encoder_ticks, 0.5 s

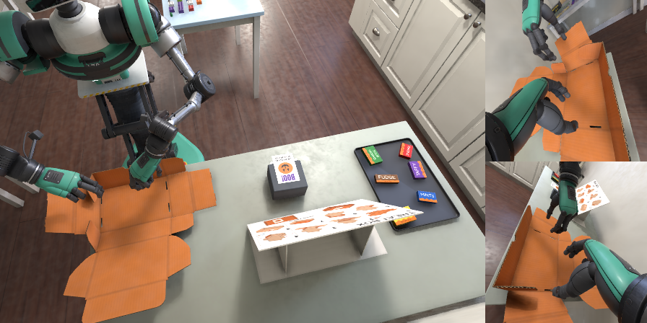R joints 71 44 -60 95 89 -65 -24, 543 -89 168, 4 7 -100, 40 91 8, 76, tips 14 1 125, 24 92 126, 6 93 126, -10 40 66, -21 39 59. L joints 45 26 -27 96 63 -85 -33, 530 92 123, 3 -3 -100, -38 93 -3, 51, tips 15 -11 125, 24 -78 125, 6 -77 125, -10 -40 66, -21 -39 59. Torso joints 254. Base. Camera 1029 303 927, -50 11 -86, 28 96 -4
2858,2550,1370,3127,3058,1314,1769,76,14,1,125,24,92,126,6,93,126,-10,40,66,-21,39,59,2560,2341,1742,3140,2769,1078,1676,51,15,-11,125,24,-78,125,6,-77,125,-10,-40,66,-21,-39,59,254,0,0,2048

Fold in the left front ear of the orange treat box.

2809,2438,1294,3027,2962,1381,1761,76,15,1,125,24,92,126,6,93,126,-10,40,66,-21,39,59,2155,2503,2025,3465,2783,1226,1795,39,15,-18,125,24,-74,126,6,-75,125,-10,-40,66,-21,-39,60,254,0,0,2048
